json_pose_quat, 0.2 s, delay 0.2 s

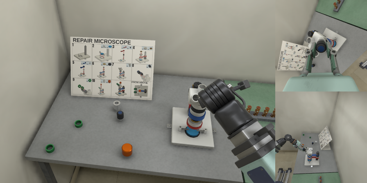R 301 -505 298, -17 -71 -68, -50 66 -56, 30. Base. Camera 486 142 891, 9 -73 -67, -99 -12 1
{"arm": {"position": [0.301, -0.505, 0.298], "rotation": [0.179, 0.210, -0.893, 0.355], "gripper": 0.030}, "base": [0.000, 0.000, 0.000]}

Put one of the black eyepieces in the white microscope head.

{"arm": {"position": [0.301, -0.512, 0.289], "gripper": 0.020}}
